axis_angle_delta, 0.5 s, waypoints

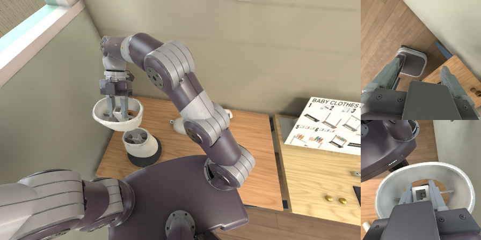R 343 131 451, -63 24 -74, 35 94 0, 35. L 22 447 309, -1 4 -100, 99 14 -1, 94. Base. Camera 5 -15 908, 48 -13 -87, -27 -96 0

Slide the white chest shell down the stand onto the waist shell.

right position: -0.1 -0.1 -10.1; rotation: -0.32 -0.94 -0.09 0.1; gripper: 2.5
left position: 0.0 0.0 0.0
base: 0.0 0.0 0.0
